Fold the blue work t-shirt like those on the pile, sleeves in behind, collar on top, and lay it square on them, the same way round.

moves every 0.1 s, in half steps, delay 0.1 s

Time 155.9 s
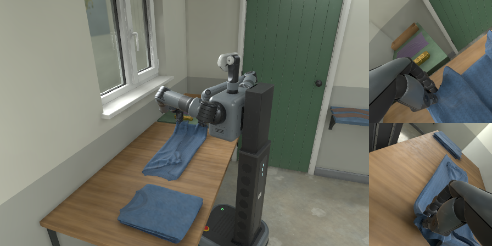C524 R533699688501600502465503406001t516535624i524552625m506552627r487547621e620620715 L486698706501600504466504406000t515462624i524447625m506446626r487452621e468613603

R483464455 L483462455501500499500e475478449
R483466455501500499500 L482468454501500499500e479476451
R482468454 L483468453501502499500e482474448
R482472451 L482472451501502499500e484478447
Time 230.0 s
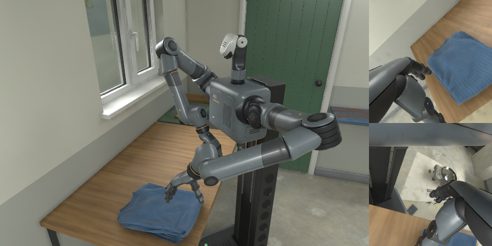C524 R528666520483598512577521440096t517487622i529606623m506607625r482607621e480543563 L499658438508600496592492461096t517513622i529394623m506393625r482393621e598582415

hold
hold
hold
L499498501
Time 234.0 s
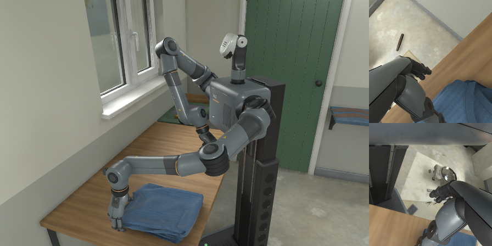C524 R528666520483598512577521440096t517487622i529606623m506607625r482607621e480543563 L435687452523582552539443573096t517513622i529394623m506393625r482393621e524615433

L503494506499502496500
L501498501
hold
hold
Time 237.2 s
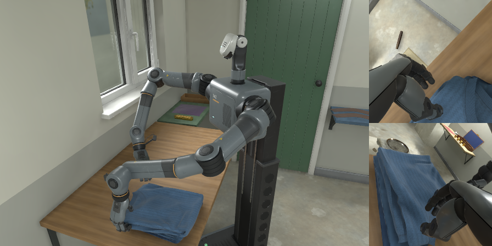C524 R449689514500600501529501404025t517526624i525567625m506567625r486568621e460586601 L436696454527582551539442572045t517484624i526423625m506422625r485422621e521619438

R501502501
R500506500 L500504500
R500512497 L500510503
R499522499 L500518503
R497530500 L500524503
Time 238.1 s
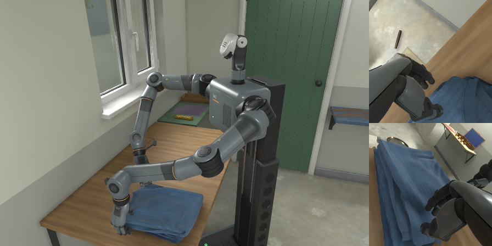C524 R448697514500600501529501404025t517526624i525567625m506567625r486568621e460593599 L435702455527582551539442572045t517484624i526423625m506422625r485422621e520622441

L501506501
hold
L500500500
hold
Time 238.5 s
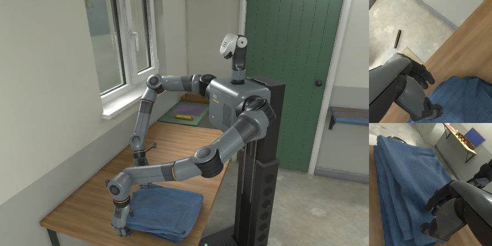C524 R448699514500600501529501404025t517526624i525567625m506567625r486568621e459595599 L435704455527582551539442572045t517484624i526423625m506422625r485422621e520623442

hold
R500504500 L500502500
R500508500 L501506501
R500514500 L500512503
R499518499 L500516503
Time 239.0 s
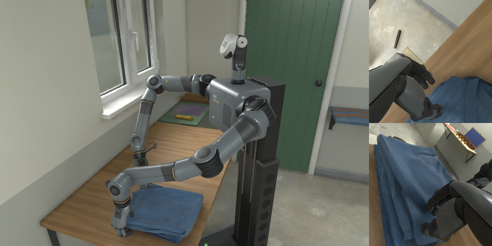C524 R448701514500600501529501404025t517526624i525567625m506567625r486568621e459595599 L435705455527582551539442572045t517484624i526423625m506422625r485422621e520623442

R499520499 L501518504
R497520500 L500518503
R499516501 L500514503
R500510500m500501500 L501508501
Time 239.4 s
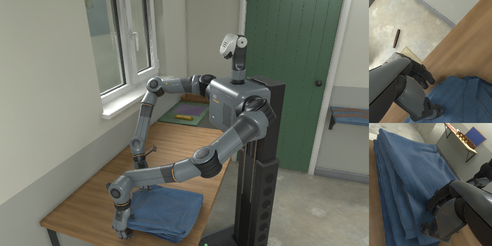C524 R447705514500600501529501404025t517526624i525567625m506567625r486568621e459599598 L435709456527582551539442572045t517484624i526423625m506422625r485422621e519625444

L500504500
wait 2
Ri500501500
Lt499500499
Rt499500500
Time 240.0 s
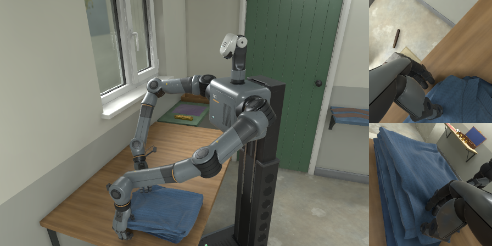C524 R447706514500600501529501404025t517526624i525568624m506567624r486568621e459600597 L435710456527582551539442572045t517484624i526423625m506422625r485422621e519626445

hold
hold
Rm500501500
Rt500501500
hold
hold
Rm500501501
Ri500500501
hold
Rt500499500
hold
Rm500501500
R500502500t501500500i500500499
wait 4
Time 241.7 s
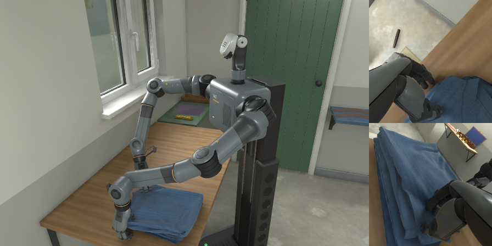C524 R447706514500600501529501404025t516526623i525568625m506568624r486568621e459600598 L435710456527582551539442572046t516484623i526423625m506422625r485422621e519626445

hold
hold
hold
hold
Rt499500500
hold
Ri500501501
hold
hold
hold
hold
hold
hold
Ri500500499
Rt501499500m500501501
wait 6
Rt500500501
Ri500500501
Rt499501501m500502500
hold
Rt499500500 Lt500499501i500501500m500501500r500502500
Rt500500499 L501500501t500495501i500505500m500505500r501506499
Rm500501500 Lm500505500
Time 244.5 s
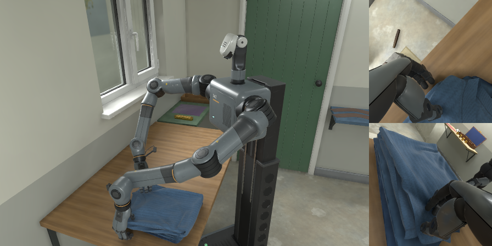C524 R447706514500600501529501404025t517527624i525567625m506568625r486568621e459600598 L435710456527582551539442572045t516484623i526423625m506423625r485423621e519626445

Lt500495500i499505500m500505500r501506500
Rt500499500 Lt500494500i499505500m500505500r500505500
Rt500499500 Li499506500m500505500r500504500
Lt500494500i499506500m500505500r500505500
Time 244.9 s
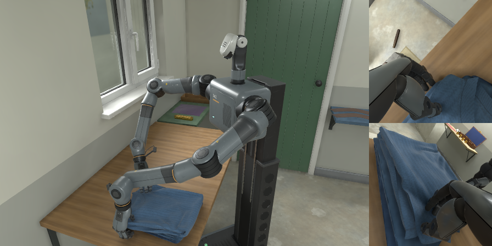C524 R447706514500600501529501404025t517526624i525567625m506568624r486568621e459600598 L435710456527582551539442572035t516480624i526429625m506429625r485430621e519626445

Lt500493500i499506500m500505500r500505500
Ri500500499 Lt500493500i499506500m500505500r500505500
Rm500500501 Lt501492499i499506500m500505500r500505500
Lt501491499i499506500m500506500r500505500
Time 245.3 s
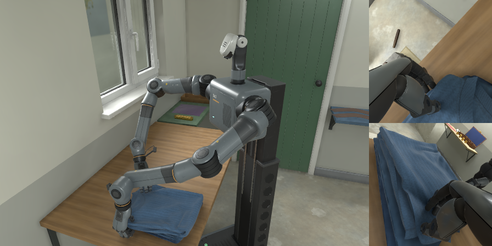C524 R447706514500600501529501404025t517526624i525567625m506568624r486568621e459600598 L435710456527582551539442572024t516475625i525436625m506435625r486436621e519626445

Lt501495499i499507500m500506500r500505500
Li499507499m500506500r500505500
Li499508499m500506500r500505500
Li499508499m500506499r500505500
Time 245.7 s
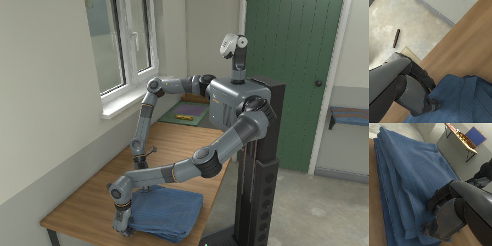C524 R447706514500600501529501404025t517526624i525567624m506567625r486568621e459600597 L435710456527582551539442572015t516474625i524443625m506442625r486441621e519626445

Lm500506499r500505500
Li499507498m500506499r500505500
Rt501500500i500501501m500501500 Lm500505500r500505500
Lt500493499i500503499m500503500r500505500
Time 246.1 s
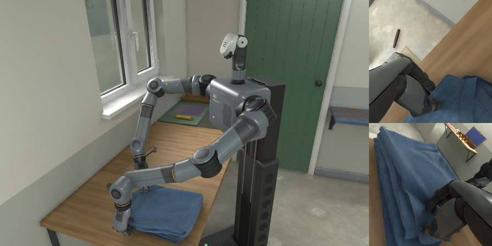C524 R447706514500600501529501404025t517526624i525567624m506567625r486568621e459600597 L435710456527582551539442572010t517475625i524449625m506448625r487447621e519626445

Lt502480495i499507497m500503498
Lt503467489i499514494m500506496
Lt504461484i498519491m500509494
hold
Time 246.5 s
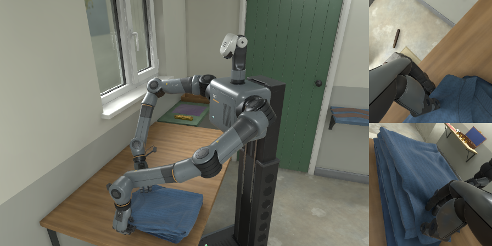C524 R447706514500600501529501404025t517526624i525568625m506568625r486568621e459600597 L435710456527582551539442572006t516473624i524451624m506450625r487452621e519625445

Lm500509495
L500506500i498520490
Rt499500500i500499500 L501506501t505464485m500510495
L503506503
L501506504
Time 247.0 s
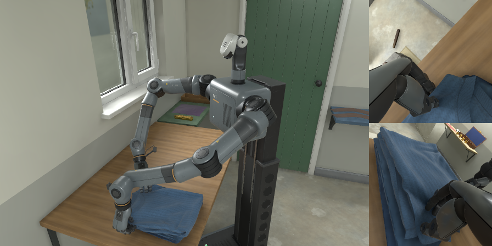C524 R448706514500600501529501404025t517526623i525568625m506568625r486568621e459600597 L436709456527582551539442572003t516470624i524450625m506450624r487452621e519625445

R499504499 L501506504
L503506506i498521490
Ri500501499 L503506506
L504506507
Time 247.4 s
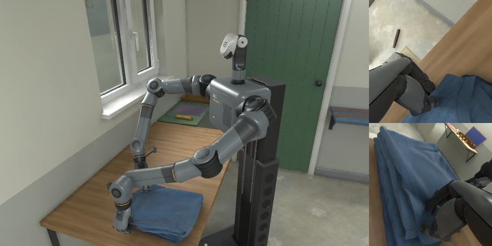C524 R448706514500600501529501404025t516526623i525567625m506568625r486568621e459600597 L436709457527582551539443572003t516469624i524450625m506450625r487452621e519625444

L502508509t505464485m500511495
hold
Ri500501501 L504506507m500511494
Rt501500500 Lt505463485m500511494
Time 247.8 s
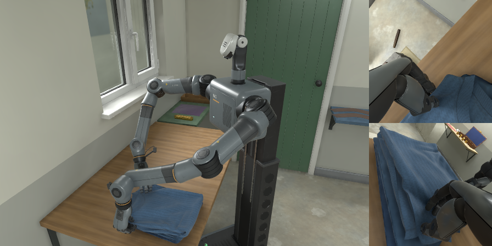C524 R448706514500600501529501404025t516526623i525567624m506568625r486568621e459600597 L436709457527582551539443572003t516469624i524451625m506450625r487452621e519626444

R500502500
hold
Lt505463484m500512494
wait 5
Rt499500500
hold
hold
Rm500499500
Rm500499500
Ri500500501m500500499
Ri500500501m500501500
R499502501i500500499
Rt500500501
Ri500501499
hold
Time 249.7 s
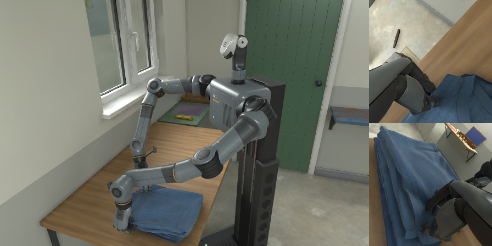C524 R448706514500600501529501404025t516526624i525567624m506568624r486568621e459600597 L436709457527582550539443572002t516469624i524450625m506450626r487452621e520625444

Rt501500500
Ri500500501
Rm500500501
hold
Rt500500499
hold
hold
hold
Rt499500500i500501500
hold
Rm500500499
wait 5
Rm500500501
Rt500499501
hold
Ri500500499
hold
hold
hold
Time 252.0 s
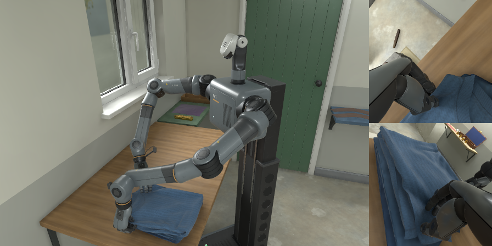C524 R447706514500600501529501404025t517526624i525567625m506568625r486568621e459600597 L436709457527582550539443572002t516469624i524450625m506450626r487452621e520625444

Ri500500501
Rm500501500
hold
Rt500500499
hold
Ri500501500
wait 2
L501506507
L503502506
R500502503 L503498506
R501502504t500500501 L500494506
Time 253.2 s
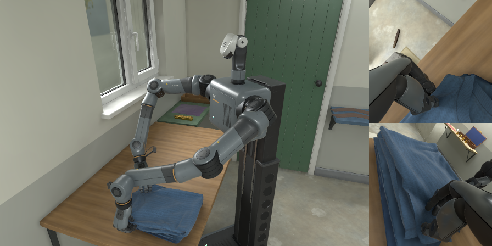C524 R447706514500600501529501404025t517526623i525568625m506568625r486568621e459600597 L436709457527582550539443572002t516469624i524450625m506450626r487452621e520625444

R503502506 L498490504
R504502507 L498488504e496488496
R502502509m500499499 L497488506
R501502507i500499500 L495490507
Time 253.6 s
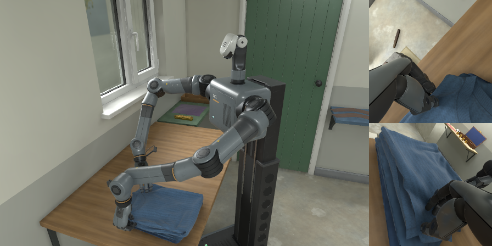C524 R448706515500600501529501404025t517526624i525568625m506568625r486568621e460600598 L436706458527582551539443572002t516469624i524450625m506450626r487452621e520624443

R501502507 L495492510
L495494513
R500500506m500500501 L497498511
L498498507
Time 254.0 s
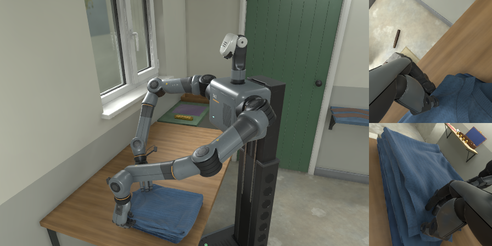C524 R448706516500600501529501404025t517526624i525568625m506567624r486568621e460600599 L435705460527582551539443572002t516469624i524450625m506450626r487452621e519623443

Ri500499500 L498498504
R500502500
Rm500499500
Rt501499500
Rt501499499
Ri500499499
Rt500499499
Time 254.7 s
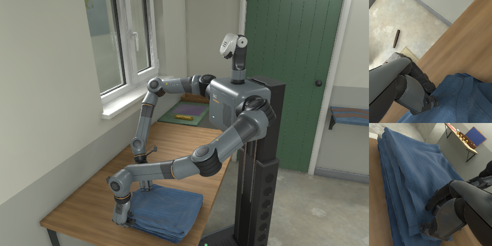C524 R448706516500600501529501404025t517526623i525568625m506567625r486568621e460600600 L435705461527582551539443572002t516469624i524450625m506450626r487452621e519623443

hold
Rt499500501i500499500
R500500503t500503500m500498499r500496500 L500500503
R500500506t500508499i500496500m500497499r500495500 L498500507
R501500507t501513497i499493499m500495499r500494500 L498500510
R501500507t500508498i500495499 L497500511
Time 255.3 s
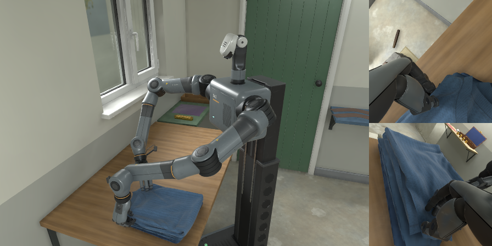C524 R448706517500600501529501404019t517530623i525565624m506566624r486564621e460600600 L434705462527582551539442572002t516469624i524450625m506450626r487452621e519623444

R501498510t500502500i500498500r500497500 L497498511
R501498510t500498501r500497500 L497498511
R501498507t500496501i500501500 L497498508
Rt500497501i500501500r500498500 L497500506
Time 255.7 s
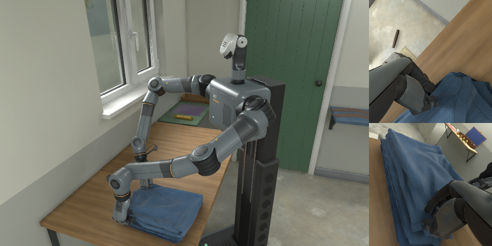C524 R448706519500600501529501404012t517534622i525562624m506562624r486560621e460599602 L434705464527582551539442572002t516469624i524450625m506450626r487452621e518623445

R500500503m500499501 L498500504
Rt500498501m500500501
hold
Rr500499500
Rm500499500
hold
Rt500499500
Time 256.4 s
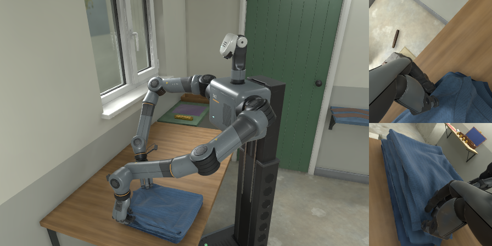C524 R448706519500600501529501404016t517530623i525563624m506562625r486557621e460599602 L434705465527582551539443572002t516469624i524451625m506450626r487452621e517623445

hold
Lt505464485i498520490
R500498500t500498500i500502501m500502500r500503500 Lt503475491i499509495m500502496r499493501
R500494500t500496500i500504501m500506500r499509500 L500502500t501498498i501489500m500489500r498480502
R500492500t500494500i501506500m500508500r499512500 Lt501515500i502476500m500475499r497471501
R500490500 L501502501t501520500i502478500m500477499r498479500
R500486500i500503500 L500502500t501520500i502480499m500483499r499491498
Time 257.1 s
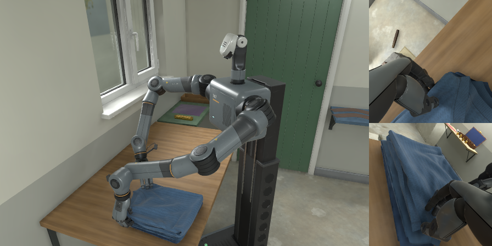C524 R448704519500600501529501404026t517525623i525568625m506568625r486567621e460598602 L433705465527582551539442572022t517473624i525435625m506434625r485430623e517623446

R500484500r500502500 Lt500508500i501491500r500496498
R501482499 L500500497t500501500i500497500
R501482499 L499498496t500498500
R502482496 L496498493
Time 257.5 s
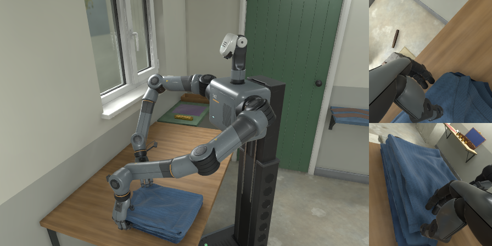C524 R448701519500600501529501404030t517524623i526570625m506570625r485570621e460596603 L433705464527582551539442572047t517486624i526422625m506422624r485423621e517624446

R503482497 L496496493
R503482497 L496494490
R503482497 L495492486
R502482496 L494490481
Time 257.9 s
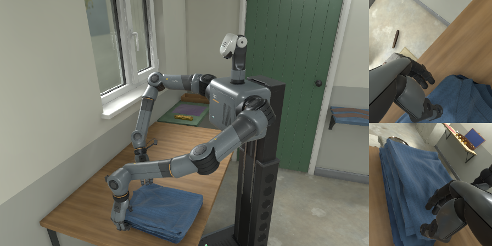C524 R449697519500600501529501404030t517524623i526570625m506570625r485570621e461593603 L432704462527582551539442572046t517484623i526423625m506422624r485422621e517623446

R502482496 L492486480
R503482497 L491482478
R503480497 L492480480
R502482496 L492476483
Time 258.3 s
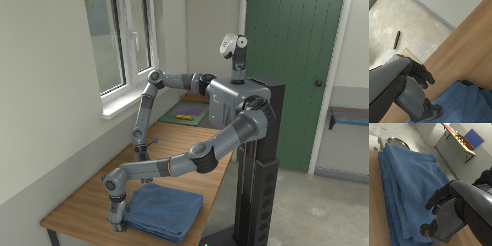C524 R449693518500600501528501404030t517524623i526570625m506570625r485570621e461589603 L431701458527582551539442572046t517484623i526423625m506422624r485422621e516622447

R503484497 L495470486
R503486497 L496470490
R503488497 L497474494
R503492497 L499480496
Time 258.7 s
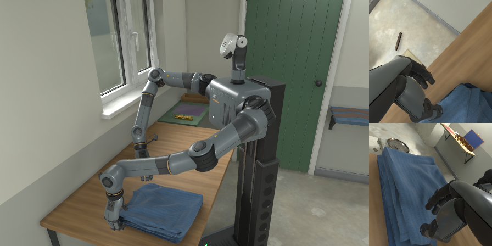C524 R450690517500600501529501404030t517524623i526570625m506570625r485570621e461587603 L429695455527582551539443572046t517484623i526423625m506422624r485422621e516619445

R500494497 L499484496
hold
hold
hold
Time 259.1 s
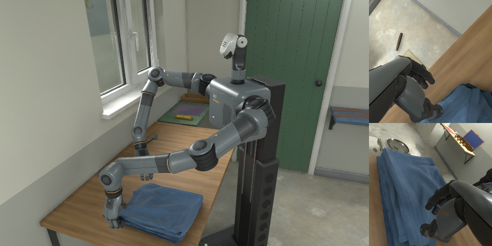C524 R450688517500600501529501404030t517524623i526570625m506570625r485570621e461586603 L429692454527582551539443572046t517484623i526423625m506422624r485422621e516618444

R503500500e501510507
Re502524514
R500500500e505532526
Re506536527
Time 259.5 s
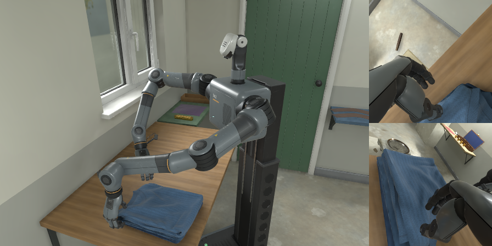C524 R450688516500600501529501404030t517524623i526570625m506570625r485570621e461588605 L429692454527582551539442572046t517484623i526423625m506422624r485422621e516618444

Re508538523 Le499496499
Re508540520 L500498500
Re510544523
Re512546522
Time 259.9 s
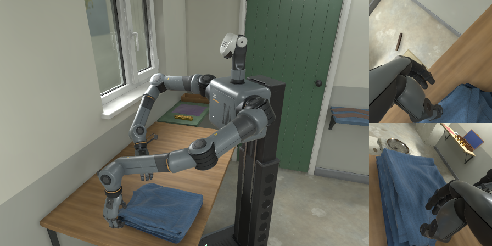C524 R450689517500600501529501404030t517524623i526570625m506570625r485570621e463596610 L429692455527582551539442572046t517484623i526423625m506422624r485422621e516617444

Re513544520
Re514548515
Re516552515
Re518552513
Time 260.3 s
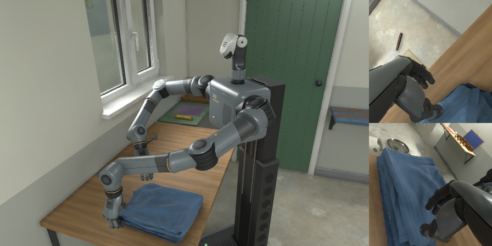C524 R450689517500600501529501404030t517524623i526570625m506570625r485570621e466607614 L429692455527582551539442572046t517484623i526423625m506422624r485422621e516617444

Re519552512
Re522556509
R500498497e524558505
Re527560502
